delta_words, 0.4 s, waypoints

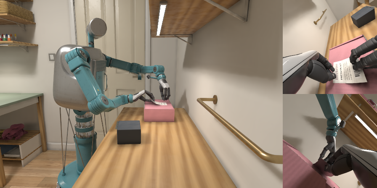R 77 267 1165, 87 48 -5, 48 -88 -2, 0, tips 15 41 124, 20 51 126, 4 52 125. L 160 256 1174, -2 100 3, -48 -4 88, 4, tips 15 -37 125, 21 -56 126, 4 -57 126. Base. Camera 378, 0 19 98, 100 0 0

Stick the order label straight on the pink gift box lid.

R right 0 tipaway 0 open 1t502514495i500488495m500496497 L down 8 near 7 close 1t500500500m500500500 B500500500
